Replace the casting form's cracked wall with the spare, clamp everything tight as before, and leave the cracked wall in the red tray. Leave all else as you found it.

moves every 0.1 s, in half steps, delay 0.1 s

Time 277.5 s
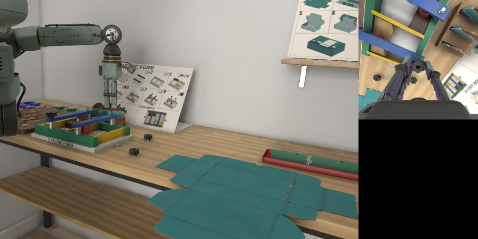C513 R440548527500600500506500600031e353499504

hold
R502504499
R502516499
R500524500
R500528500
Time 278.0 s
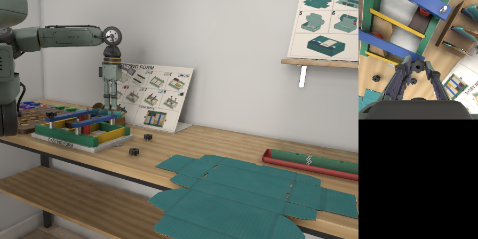C513 R440550526500600500506500600031e353500505

R500522500500510500500
R500510500500528500500
R500502500500558500500
R500502500500592500500e502536519
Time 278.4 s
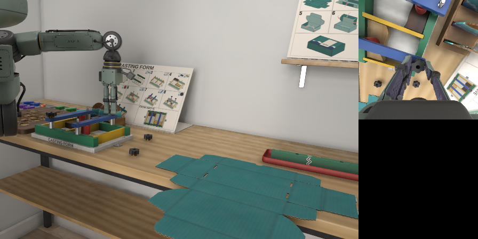C513 R440553526500600500520500598031e352503506

R500502500500614500500
R498502501500620500500e504548522
R498502501500618500500
R498502501500622500500e504532515
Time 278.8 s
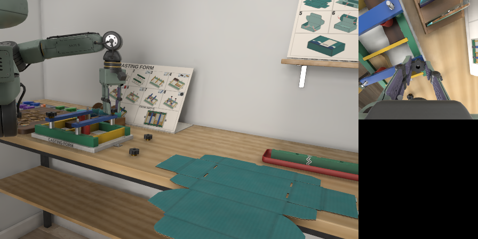C513 R440553526500600500590500544031e354514512

R498502501500620500500e501510504
R498502501500622500500e498504501
R498502501500622500500e500502500
R498502501500620500500e498504501
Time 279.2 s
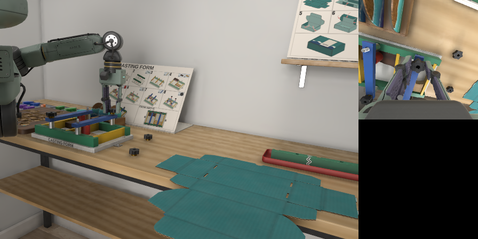C513 R440553526500600500591500460031e354515512

R498502501500622500500e497502500
R498502501500622500500e500500500
R500502503500620500500e497500500
R500502503500622500500e498504501
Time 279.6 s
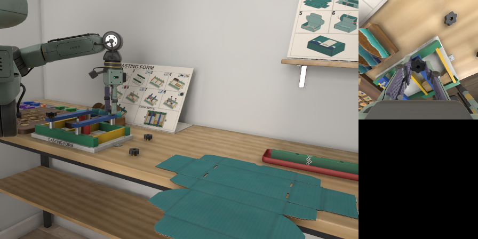C513 R440553526500600500528500404031e354515512

R500502503500622500500e497502500
R500502503500624500500e497502500
R500502503500622500500e497500500
R500502503500622500500e498504501
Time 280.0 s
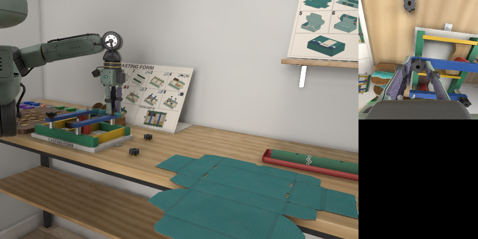C513 R440553526500600500453500412031e354515512

R500502503500620500500e500502500
R500502503500620500500e500502500
R500502503500622500500e500500500
R500502503500620500500e498504501
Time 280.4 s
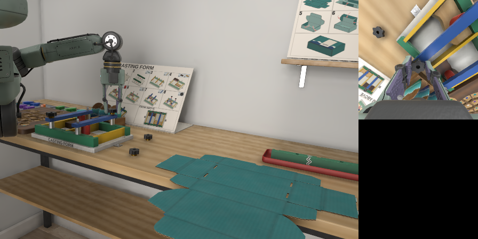C513 R440553526500600500402500479031e354516512

R501502502500622500500e500500500
R501502502500622500500e498492497
R501502502500620500500e500500500
R501502502500620500500e503520508
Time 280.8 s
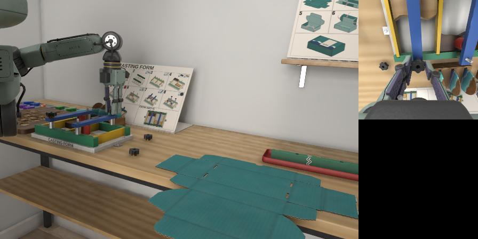C513 R440553526500600500428500570031e354515512

R500502500500596500500
R500502500500546500500
hold
R500502500500502500500
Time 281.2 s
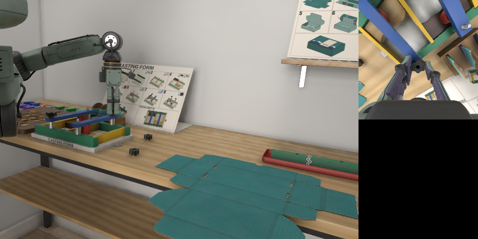C513 R440553526500600500464500593031e355519514

hold
hold
R500502500500492500511
R500502500500480500500
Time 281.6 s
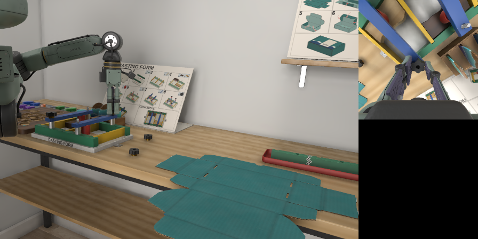C513 R440553526500600500463500593031e355519514

R500502500500442500500e493476490
R500500500500404500500
R500498500500384500500e491452479
R500500500500382500500
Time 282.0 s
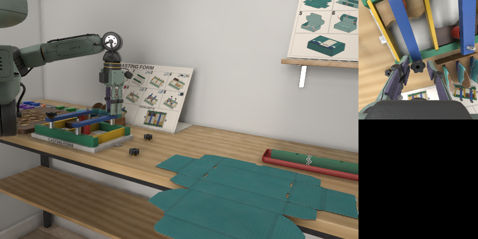C513 R440553526500600500424500565042e354515512

R498498501500380500500e494458479
R500500500500380500500e496482491
R500500500500380500500
R502500499500380500500e499498498
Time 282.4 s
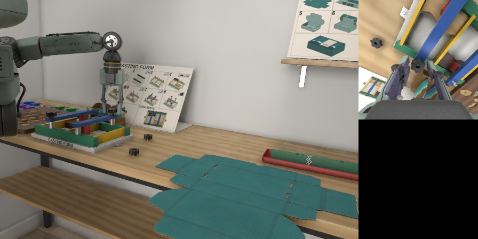C513 R440553526500600500402500482042e353508509

R500498500500382500500e500502500
R500500500500378500500e500502500
R500500500500380500500e501502502
R500500500500380500500
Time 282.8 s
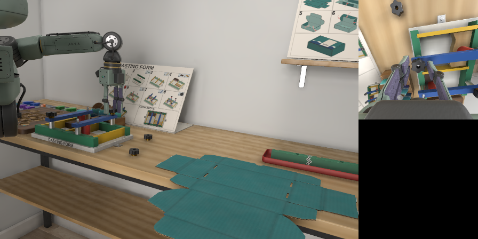C513 R440553526500600500461500408042e353507508

R500500500500382500500e501502502
R500498500500380500500e500504503
R500500500500382500500e500504503
R500500500500378500500e501502502
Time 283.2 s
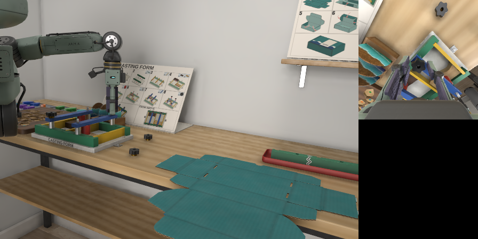C513 R440553526500600500544500410042e353507508

R500500500500378500500e500500500
R501500502500378500500e501504502
R500500500500378500500e499498498
R500500500500380500500e500502500
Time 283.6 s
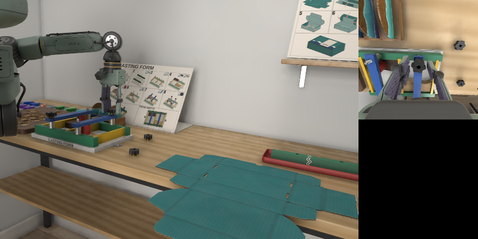C513 R440553526500600500594500467042e353507509

R500498500500378500500e501502502
R500500500499382498500e500500500
R500500500500378500500e498502501
R500500500500386500500e499498498
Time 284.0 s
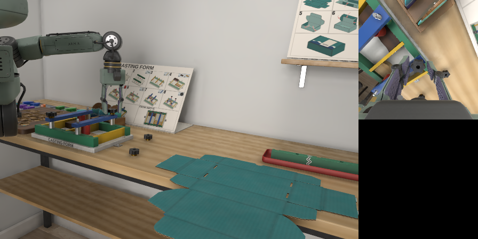C513 R440553526500600500579500561042e353507509

R500500500500428500500
R500500500500472500500
hold
hold
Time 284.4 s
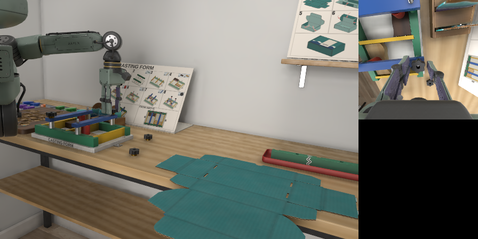C513 R440553526500600500556500583042e353506508

R500500500500506500460
R500500500500520500460
R500500500500558500460
R500500500500598500463e505540519
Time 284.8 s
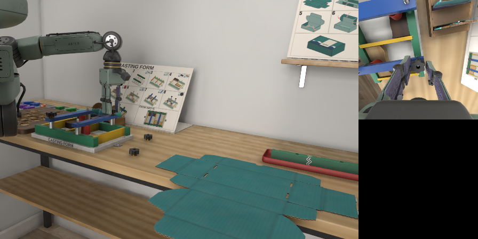C513 R440553526500600500571500570032e353509509

R500500500500616500500
R500500500500622500500e507532515
R499500498500620500500e501510504
R499500498500620500500e501504502
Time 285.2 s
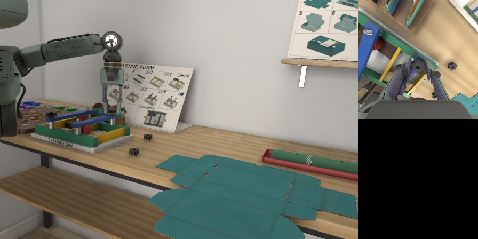C513 R440553526500600500600500502031e354515512

R499500498500620500500e500500500
R497500500500622500500e498494497
R497500500500622500500e499498498
R497500500500620500500e499498498
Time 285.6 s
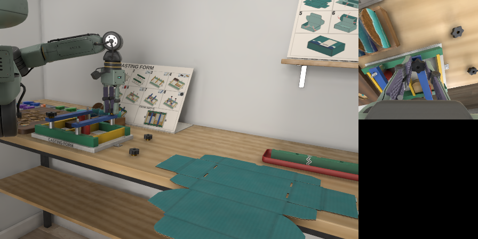C513 R440553526500600500565500424031e354515512

R498500501500622500500e501502502
R498500501500622500500e499496498
R497500502500620500500e497502500
R497500502500620500500e497502500
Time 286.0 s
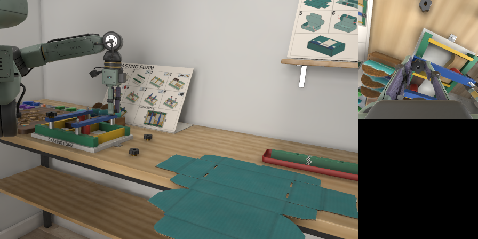C513 R440553526500600500482500402031e354515512

R497500502500622500500e498504501
R498500504500620500500e498492497
R498500504500622500500e500502500
R500500503500622500500e499496498
